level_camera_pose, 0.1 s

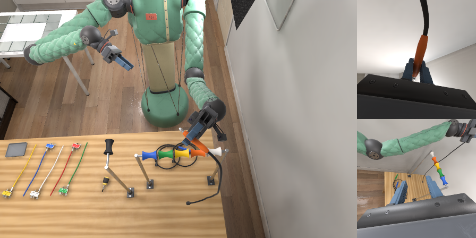R -224 780 705, 77 46 -44, -3 -66 -75, 50. L 32 601 266, -48 -46 -75, 42 -87 26, 17. Camera 1463, 0 88 48, 100 0 0
R444695426577546456497434425050 L508650316452454425542413526017

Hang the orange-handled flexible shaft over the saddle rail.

L501650323452454425541413527000
